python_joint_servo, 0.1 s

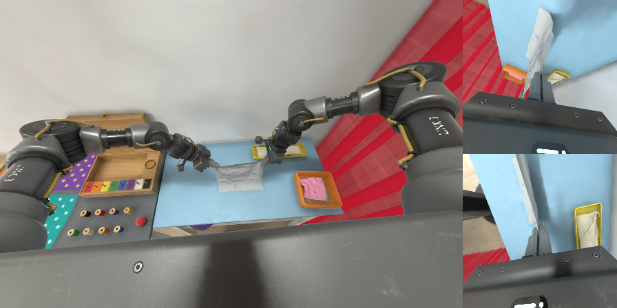R joints 88 33 -122 106 -47 -6 70, 469 -197 209, 0 21 -98, 100 -1 0, 2. L joints 71 29 -105 99 -34 -3 -107, 471 37 209, 0 -61 -79, 98 15 -12, 2. Torso joints 915. Base. Head -5 57. Camera 120 -6 837, 54 -5 -84, -9 -100 0
right.servo_j([1.542, 0.570, -2.136, 1.849, -0.815, -0.106, 1.221])
right.gripper.move(0.002)
left.servo_j([1.247, 0.499, -1.825, 1.726, -0.596, -0.051, -1.869])
left.gripper.move(0.002)
torso.move(0.915)
base.move(0.000, 0.000, 0.000)
head.move(-0.086, 0.995)

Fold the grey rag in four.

right.servo_j([1.541, 0.570, -2.136, 1.848, -0.815, -0.105, 1.220])
right.gripper.move(0.000)
left.gripper.move(0.000)
head.move(-0.083, 0.996)
